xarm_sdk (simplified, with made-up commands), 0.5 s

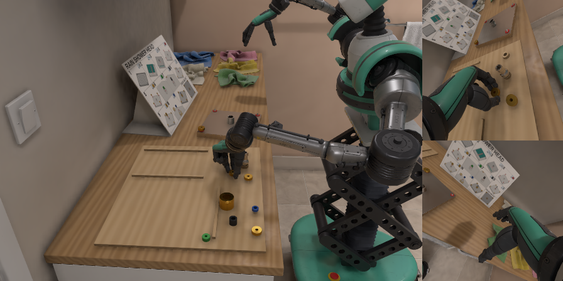R 400 -328 239, 0 0 -100, 100 0 0, 96, tips 15 -12 123, 21 106 124, 4 106 125, -13 107 122, -28 104 102. L 483 299 23, 0 0 -100, -43 90 0, 20, tips 15 -28 124, 24 -63 126, 6 -63 125, -10 -40 66, -21 -39 59. Base. Camera 446 1185 625, 10 -87 -49, -100 -10 -3
right.set_servo_cartesian([399.6, -327.8, 238.7, -179.8, -0.2, 90.0])
right.set_gripper_position(850)
right.move_thumb(15.0, -12.0, 123.1)
right.move_index(21.1, 105.7, 124.2)
right.move_middle(4.0, 106.3, 125.3)
right.move_ring(-12.5, 106.7, 121.6)
right.move_little(-28.1, 104.4, 102.2)
left.set_servo_cartesian([482.9, 299.2, 23.4, -179.8, -0.1, -154.6])
left.set_gripper_position(176)
left.move_thumb(15.3, -28.4, 124.4)
left.move_index(24.0, -63.1, 125.9)
left.move_middle(6.3, -63.4, 125.1)
left.move_ring(-9.7, -40.3, 65.9)
left.move_little(-21.2, -39.1, 59.4)
base.move(0.0, 0.0, 0.0)

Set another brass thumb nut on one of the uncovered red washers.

right.set_servo_cartesian([399.6, -327.7, 238.7, -179.8, -0.2, 90.0])
left.set_servo_cartesian([482.9, 299.4, 23.2, -179.8, -0.1, -154.6])
left.set_gripper_position(27)
left.move_thumb(16.2, -40.7, 121.3)
left.move_index(23.0, -57.0, 123.9)
left.move_middle(6.3, -58.9, 123.1)
left.move_ring(-9.7, -40.3, 62.9)
left.move_little(-20.7, -39.1, 56.4)
